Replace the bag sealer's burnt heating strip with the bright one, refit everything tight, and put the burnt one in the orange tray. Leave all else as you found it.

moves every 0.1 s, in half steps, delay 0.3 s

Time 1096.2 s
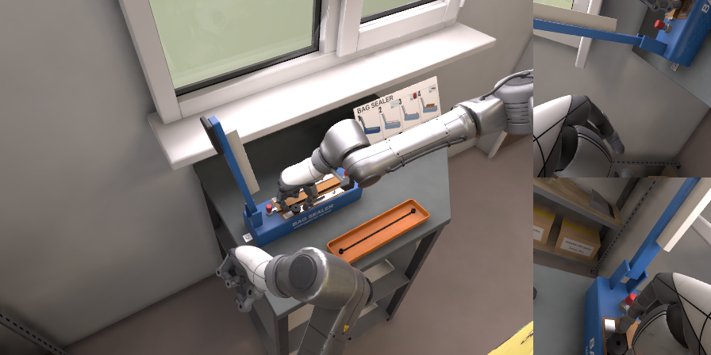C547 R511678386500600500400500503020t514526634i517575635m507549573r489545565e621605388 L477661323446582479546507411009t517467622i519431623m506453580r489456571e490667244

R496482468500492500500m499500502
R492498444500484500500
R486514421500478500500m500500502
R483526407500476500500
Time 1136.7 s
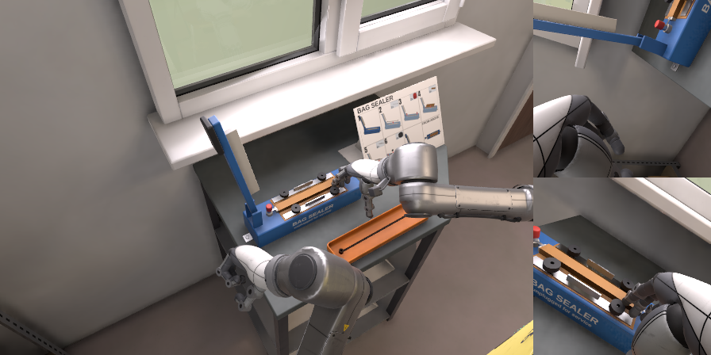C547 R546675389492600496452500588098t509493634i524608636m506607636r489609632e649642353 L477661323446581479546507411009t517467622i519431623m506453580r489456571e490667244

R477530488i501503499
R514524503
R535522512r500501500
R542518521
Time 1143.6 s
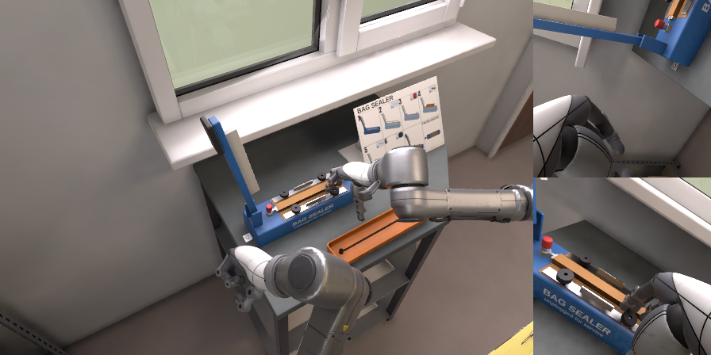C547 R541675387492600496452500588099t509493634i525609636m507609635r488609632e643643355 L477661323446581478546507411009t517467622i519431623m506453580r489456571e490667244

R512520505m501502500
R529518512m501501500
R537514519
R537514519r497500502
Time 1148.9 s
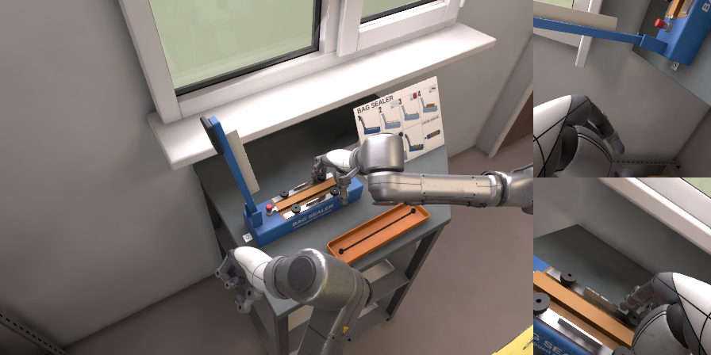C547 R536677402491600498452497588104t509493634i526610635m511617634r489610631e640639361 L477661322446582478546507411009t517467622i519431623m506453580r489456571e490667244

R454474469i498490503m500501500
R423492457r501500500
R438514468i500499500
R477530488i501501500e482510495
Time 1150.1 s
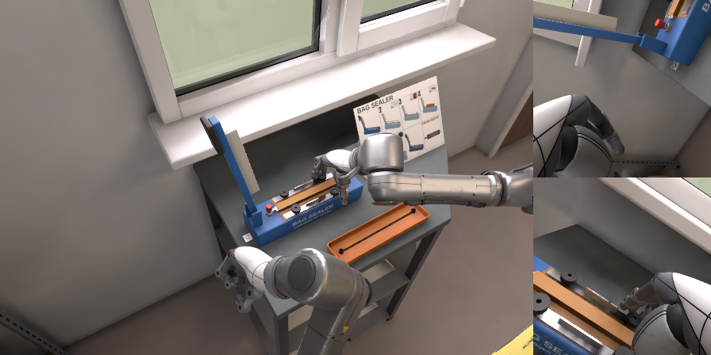C547 R536677403491600498452497588104t509493634i528612635m509616634r489609632e640639361 L477661322446582478546507411009t517467622i519431623m506453580r489456571e490667244

R458478469i496494501m499500500
R423492457i499501499m501502500e427518511
R438514468
R479530487i501504499
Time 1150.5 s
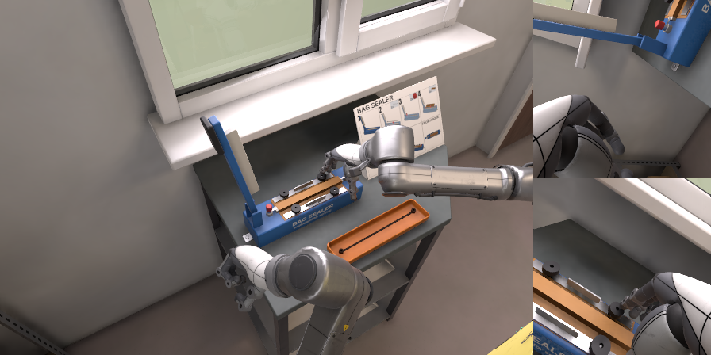C547 R537675402492600496453499588096t509494634i525605637m506607636r488609632e639639362 L477661323446581479546507411009t517467622i519431623m506453580r489456571e490667244

R516524505i501501500
R535522512i501506498r501501500
R544518521i500503498
R548518525i499503498
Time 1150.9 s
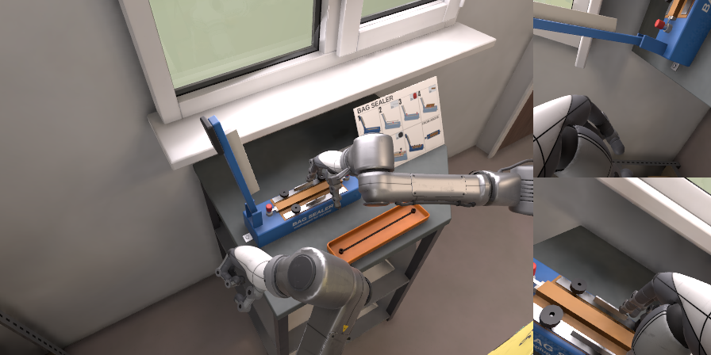C547 R529676398492600498453498588097t509493634i524605637m507608636r488609631e633641362 L477661322446582479546507411009t517467622i519431623m506453580r489456571e490667244

R550516525i499503498m497497500r497499501
R550508521i500503498m494491501
R533492510i497501499m496489502
R508476493i496498499m498494501e497486514
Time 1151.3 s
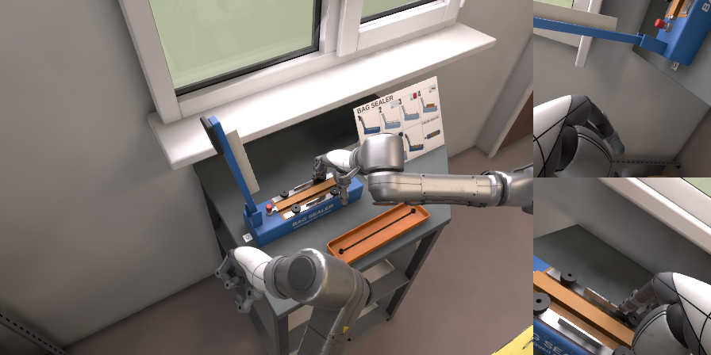C547 R535677402491600498452497588102t509493634i527607636m511617634r489610631e640639361 L477661322446582478546507411009t517467622i519431623m506453580r489456571e490667244

R458478469i496498499m500500501e455502515
R423488457i498500499m501502500
R437496466i500499501m501502500
R475498488i501498502
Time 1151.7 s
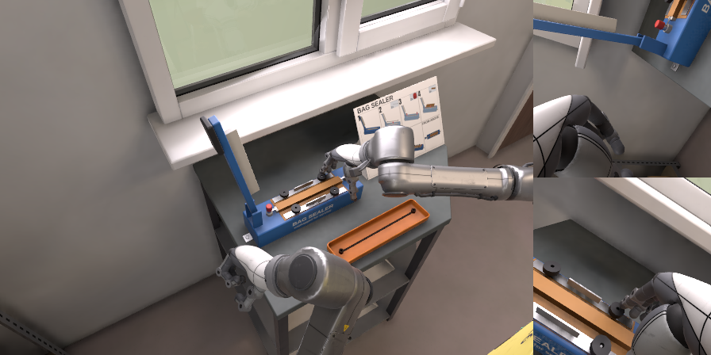C547 R539675403492600497453499588098t509493634i525610635m506606635r488609632e639638363 L477661323446581479546507411009t517467622i519431623m506453580r489456571e490667244

R500498496i501498501
hold
R502502498
R500516498
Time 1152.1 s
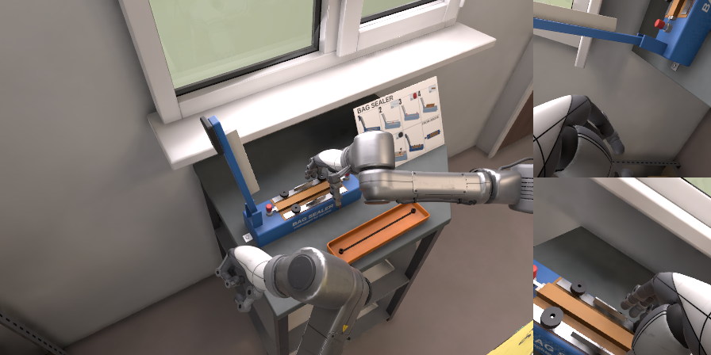C547 R529675398493600496453500588099t509494634i525610635m506608636r488609632e631640363 L477661323446582479546507411009t517467622i519431623m506453580r489456571e490667244

R502530500
R517524507
R533522514r500501500
R542518523
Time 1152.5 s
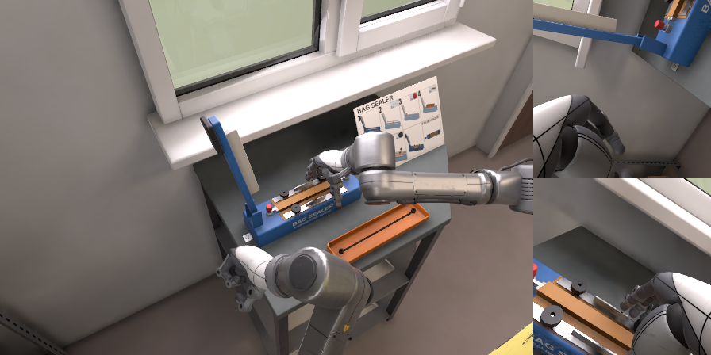C547 R529676398492600497453499588099t509494634i525609635m506608636r489608631e632641362 L477661322446582479546507411009t517467622i519431623m506453580r489456571e490667244

R546518525
R550516525r497500501e538482503
R547508519m496492502
R528490506i497494502m497490502
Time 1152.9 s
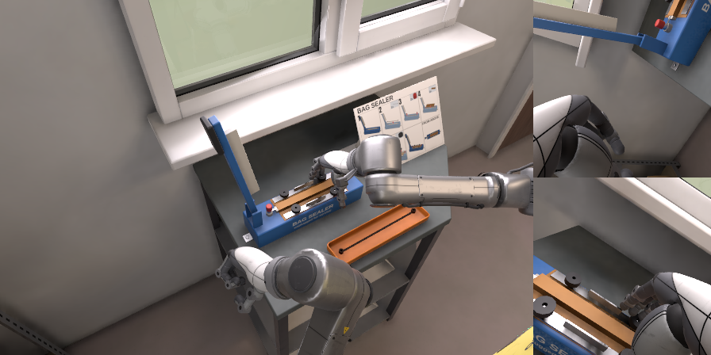C547 R534677400491600499452497588102t509494634i525609635m511614634r490610631e638640361 L477661322446582479546507411009t517467622i519431623m506453580r489456571e490667244

R497472490i496489503m499497500
R452474471i497488503m500501500
R421490457i499495501
R437512466i501501500
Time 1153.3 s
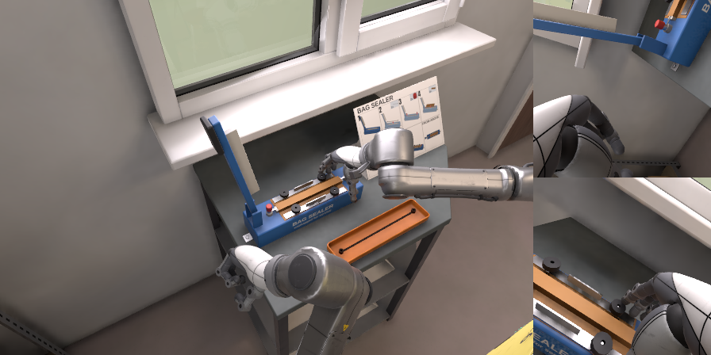C547 R540676403492600496453499588099t509494634i525610635m506607636r488610632e642637362 L477661323446581479546507411009t517467622i519431623m506453580r489456571e490667244

R479524487i501503500
R514520503
R531516510i500501500r501500500e528492500
R537514519e534486504
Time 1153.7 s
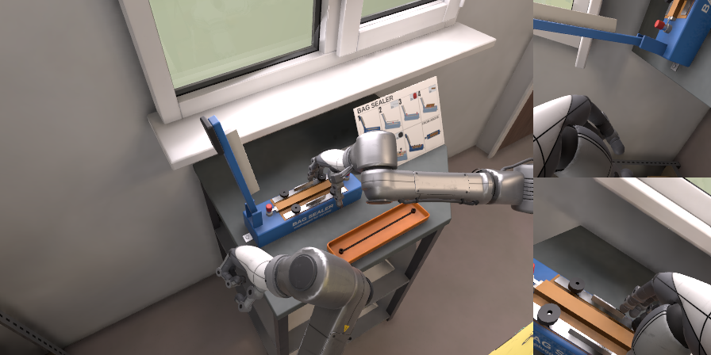C547 R529676398492600497453499588099t509493634i525608636m506609636r488609631e632641362 L477661322446582479546507411009t517467622i519431623m506453580r489456571e490667244

R538510521i500499500r497497501e532486504
R525496512i500500499e518488505
R508482499i500500499m497494501
R479482481m496492501
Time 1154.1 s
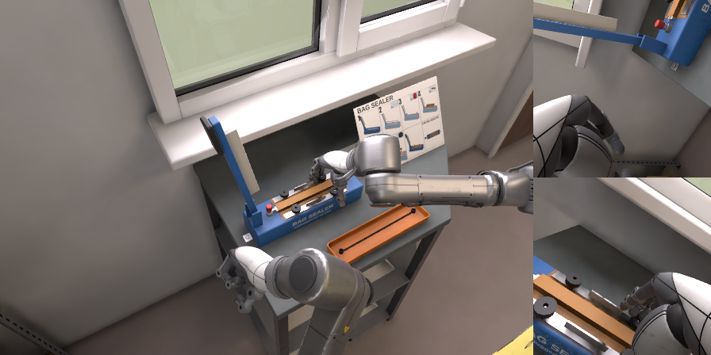C547 R533677400491600498452498588101t509493634i525609636m511612635r490610631e637639362 L477661322446582479546507411009t517467622i519431623m506453580r489456571e490667244

R458492473m497493501r500501500
R465510480m499500500
R487524493i500500501
R514520505m501502500
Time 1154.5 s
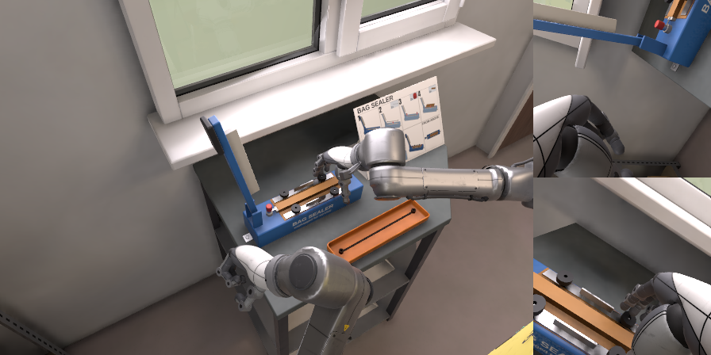C547 R532675399492600496453500588098t509493634i525609635m506607635r488609632e633639363 L477661323446581478546507411009t517467622i519431623m506453580r489456571e490667244

R529516510r501501500
R537514517i500499500
R539514519r497499501e534486504
R531512514r497498501
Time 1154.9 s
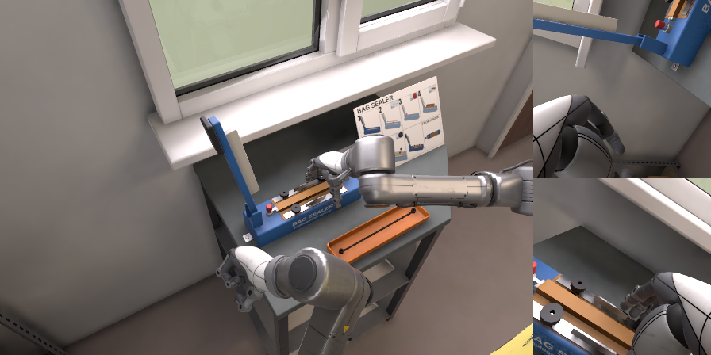C547 R531677398492600498453498588099t509494634i525610636m506608635r491610631e634640362 L477661322446582479546507411009t517467622i519431623m506453580r489456571e490667244

Rm497494502
Rm496492502
Rm496490502r501500500
R506508500m495489502
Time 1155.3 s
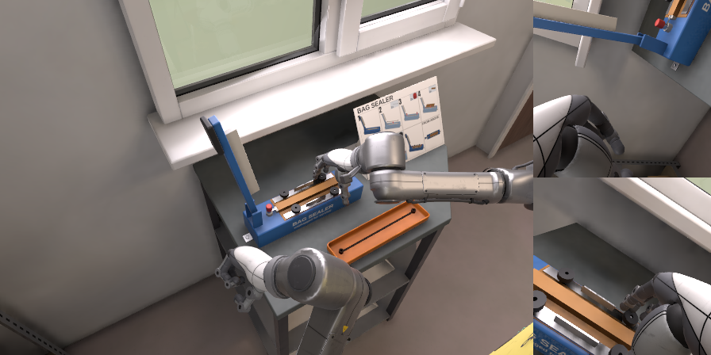C547 R535677401491600498452498588102t509494634i525609635m511615634r488609632e639638362 L477661322446582479546507411009t517467622i519431623m506453580r489456571e490667244

R504494498m495488502
R500480494m494487502
R489476491m495488502
R481474485m497487502
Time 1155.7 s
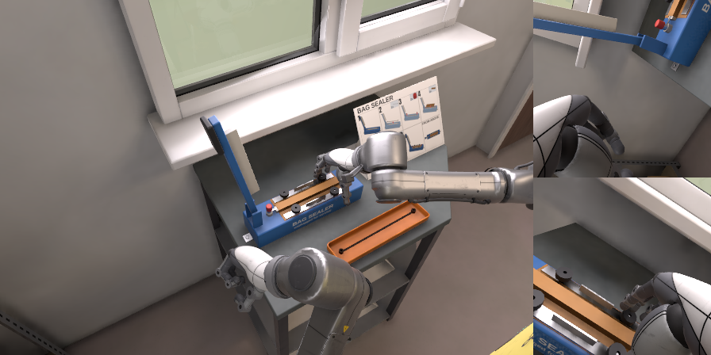C547 R535677401491600498452498588101t509494634i525609635m508613634r489609632e639638362 L477661322446582479546507411009t517467622i519431623m506453580r489456571e490667244

R462480477m501502500
R444486468m502507499
R427492461m502507499
R419494456e418512504
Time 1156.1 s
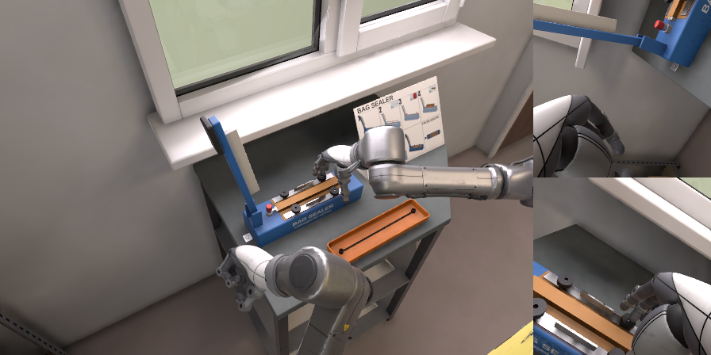C547 R533673399492600496453500588095t509494634i525609635m504601636r489609632e634638364 L477661323446582479546507411009t517467622i519431623m506453580r489456571e490667244

R421494455
R427494459
R439496464m500501500
R452498473
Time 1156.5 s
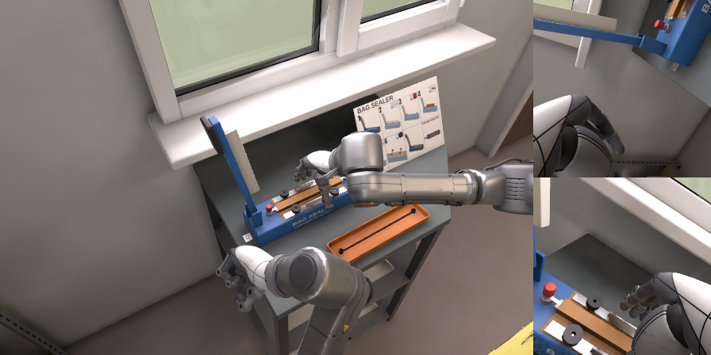C547 R517671391493600496453500588099t509493634i525609635m506608635r489609632e618641364 L477661323446582478546507411009t517467622i519431623m506453580r489456571e490667244

R467504480
R477508486
R487506491
R494506494
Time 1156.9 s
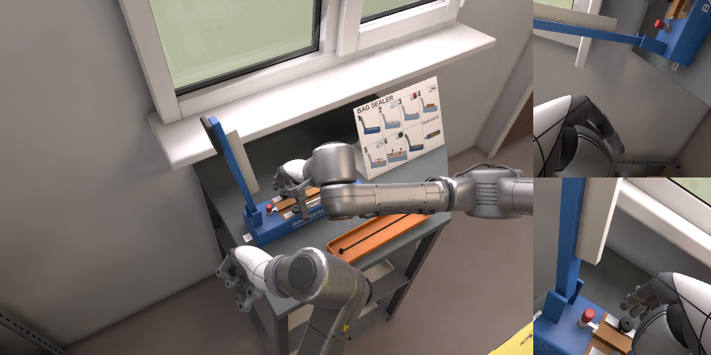C547 R505671385493600496453500588099t509493634i525609635m506609635r489609632e607643362 L477661322446582479546507411009t517467622i519431623m506453580r489456571e490667244

hold
hold
hold
R502520500
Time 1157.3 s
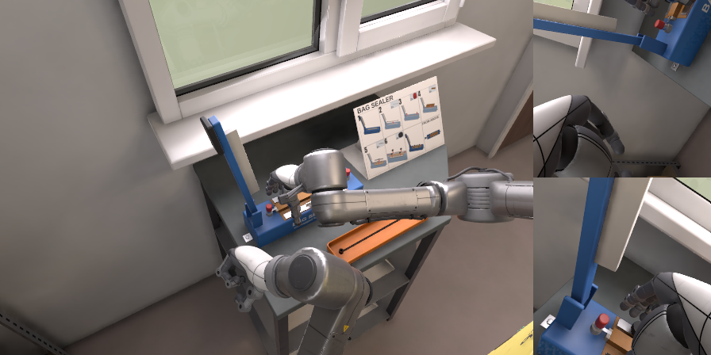C547 R502673383493600496453500588099t509493634i525609635m506609635r489609632e605644361 L477661322446582479546507411009t517467622i519431623m506453580r489456571e490667244

R504540500500498502500e514506493
R517532507
R533522514
R542518523r497500501
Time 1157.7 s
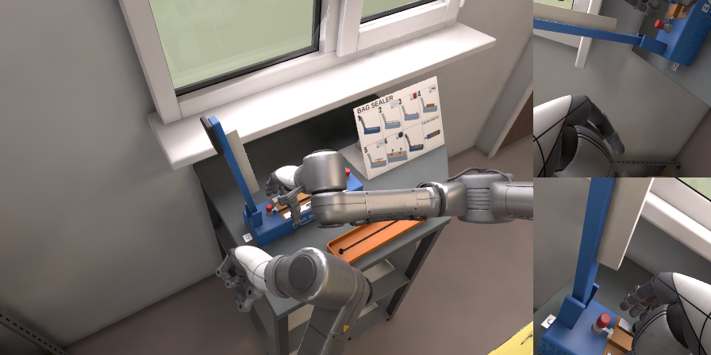C547 R503676384492600497453499588099t509493634i525609635m506609635r489608631e606644361 L477661322446582479546507411009t517467622i519431623m506453580r489456571e490667244

R546516525r497499501
R548514523m497496501r497498501
R545508517m497490502
R526488506i496493502m498490502
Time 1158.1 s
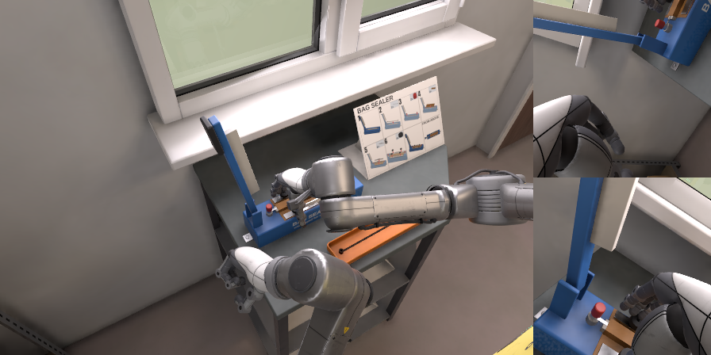C547 R508677387491600499451497587102t509493634i525609635m510615634r489610631e613644361 L477661322446582479546507411009t517467622i519431623m506453580r489456571e490667243

R499470492i495489503m499497500e487488515
R454474469i498489503m499500500r501500500e444494508
R423492457i500496501e418504496
R439516466i501501500m501502500e437510488
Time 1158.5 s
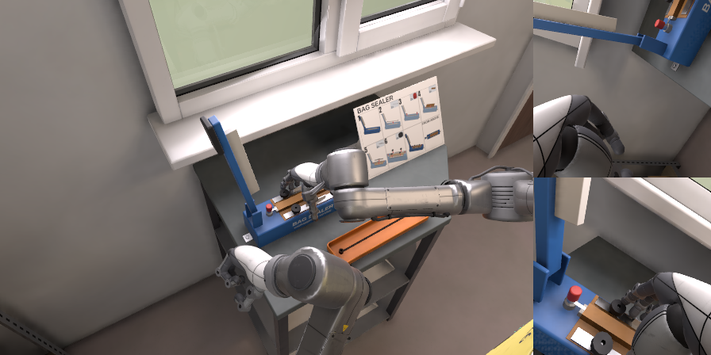C547 R514676390491600496452499588101t509494634i525613634m506607636r488609632e617643363 L477661323446582479546507411009t517467622i519431623m506453580r489456571e490667244

R477528488e479510489
R516524505e514504495
R535522514i500501500
R544518523
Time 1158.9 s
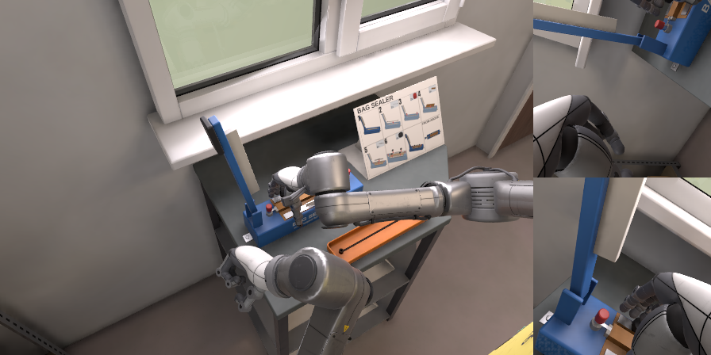C547 R503676384492600497453498588098t509493634i525607636m507608636r488609631e606644361 L477661322446582479546507411009t517467622i519431623m506453580r489456571e490667244

R546516525m499499500
R548514525m497496501r497498501
R547508519m494491502
R531490508m496489502
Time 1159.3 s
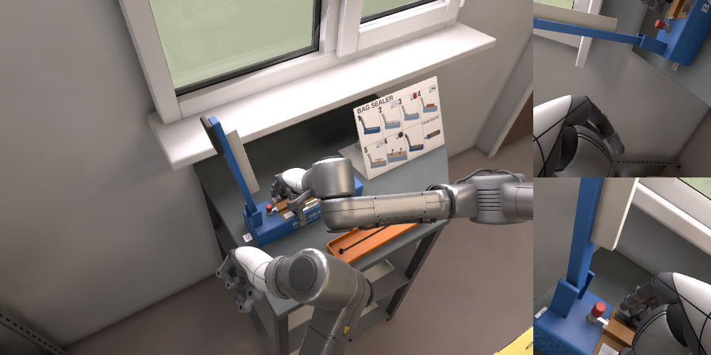C547 R508677387491600499451497587103t509493634i525609636m511616634r490610631e613644362 L477661322446582478546507411009t517467622i519431623m506453580r489456571e490667244

R502472494m499496501
R454476471498502498500i498490503m501500500e444496508
R423492457i499496501e418502498
R439516466i500499500
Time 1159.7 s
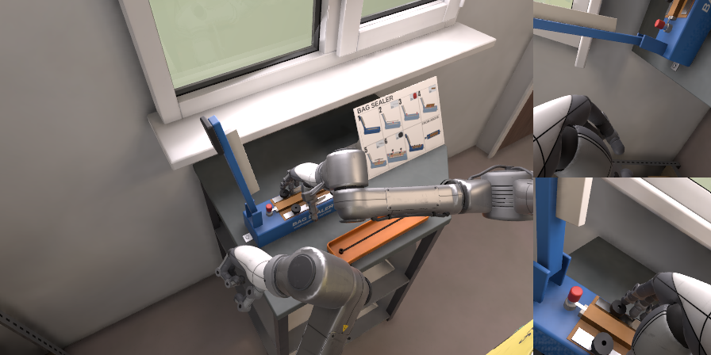C547 R514676390491600497452499588101t509494634i525613634m506608636r488609632e617643363 L477661323446582479546507411009t517467622i519431623m506453580r489456571e490667244

R479528487i501501500m500501500
R516524505
R535522516i500501500r501500500
R544518523
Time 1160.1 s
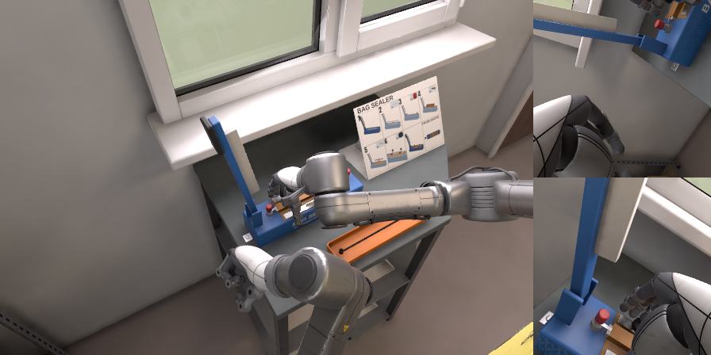C547 R502676384492600497453498588098t509493634i525608636m507608636r488609631e606644361 L477661322446582479546507411009t517467622i519431623m506453580r489456571e490667244

R546516525
R550514527e545492509
R550508521m496491502r499499501e541490509
R531488508i497497500m497489501
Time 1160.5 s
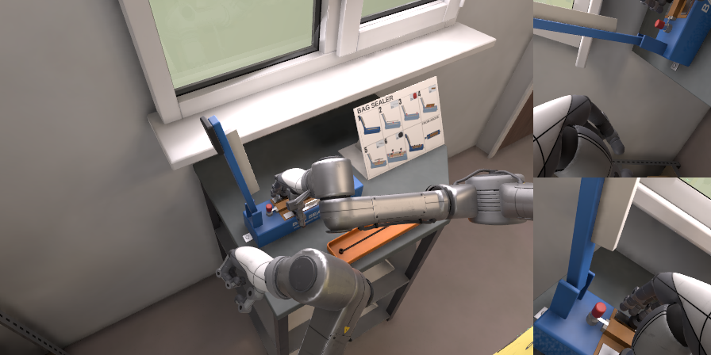C547 R507677386491600499452497587102t509493634i525608636m511614634r490610631e613644362 L477661322446582479546507411009t517467622i519431623m506453580r489456571e490667244

R501470492i496493502m499497500
R456474471i498491503m499500500
R425492457i500495501m500502500
R439516466i500498501r500501499
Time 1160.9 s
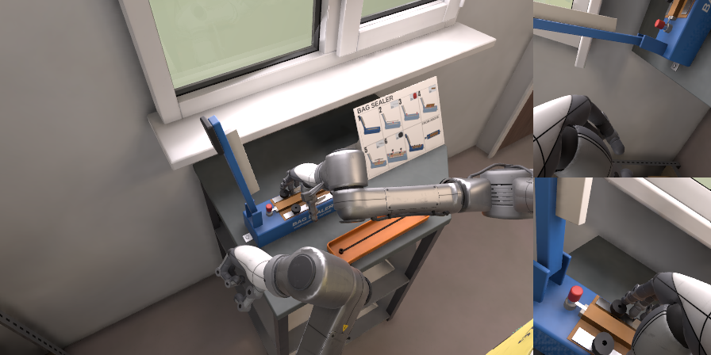C547 R514677390491600496452499588101t509494634i525614634m506607635r488609632e617642363 L477661323446582479546507411009t517467622i519431623m506453580r489456571e490667244

R479528487i501500500e481506493
R516524505e518500501
R535520516r501500501
R544518523
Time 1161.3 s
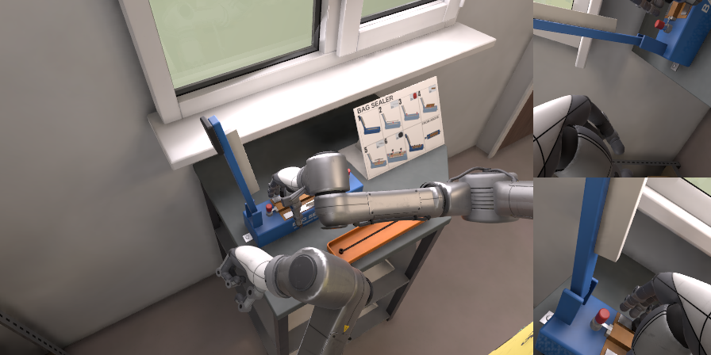C547 R502676384492600497453499588099t509494634i524608636m506608635r487609631e606644361 L477661322446582479546507411009t517467622i519431623m506453580r489456571e490667244

R548516525
R550514527m497496501r497498502
R548508521m496491502r499499501
R531492508m497489502
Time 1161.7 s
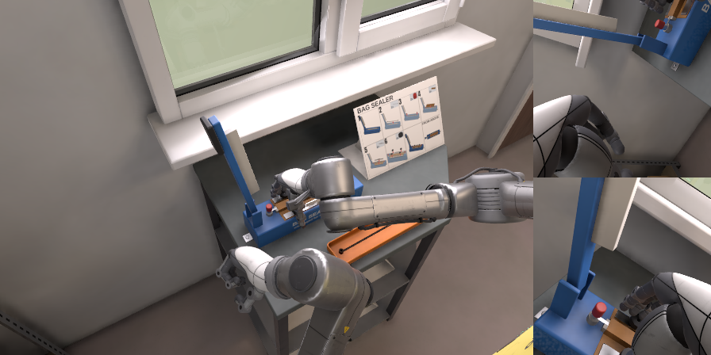C547 R507677386491600499452497587102t509493634i525608636m511614634r490610631e613644362 L477661322446582479546507411009t517467622i519431623m506453580r489456571e490667244

R502472494i495490503m499496501r500500499
R456474471i496489503m500501500e448496508
R425488457i499496501e420500500
R439498466i501500500
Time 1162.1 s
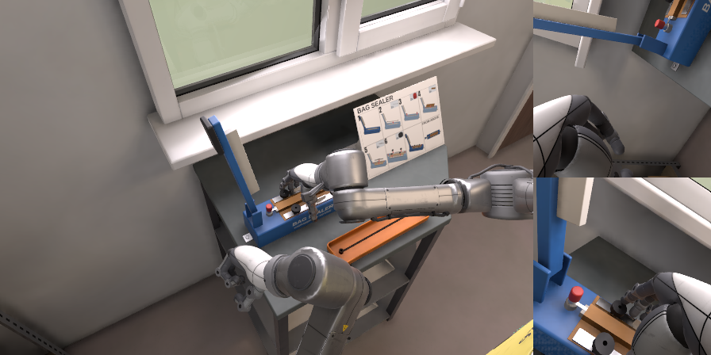C547 R514677390491600497452499588101t509494634i526614634m506607635r488609632e617643363 L477661323446582479546507411009t517467622i519431623m506453580r489456571e490667244

Ri501502500
hold
hold
hold
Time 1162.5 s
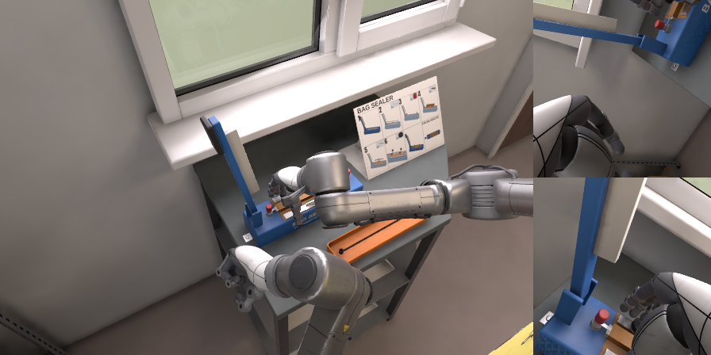C547 R502675383492600496453500588098t509493634i525608636m506608635r488609631e606643363 L477661322446582479546507411009t517467622i519431623m506453580r489456571e490667244

R500516498
R502532500
R517526507
R533520514
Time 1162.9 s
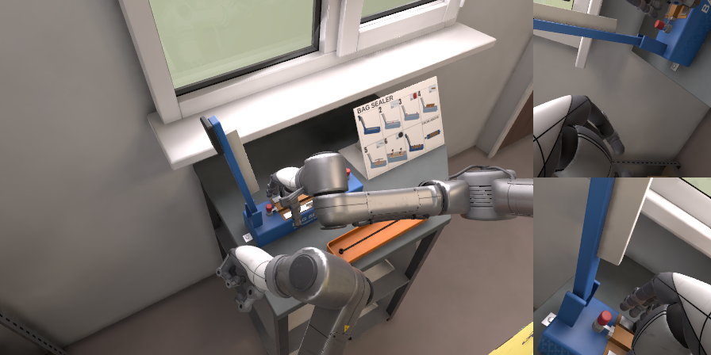C547 R503675383492600496453500588099t509493634i525609636m506608635r488609631e606643362 L477661322446582479546507411009t517467622i519431623m506453580r489456571e490667244

R542518523
R546516525i500500499r497499502
R550514525m497496501r497499502
R547508519m496491502e539490507
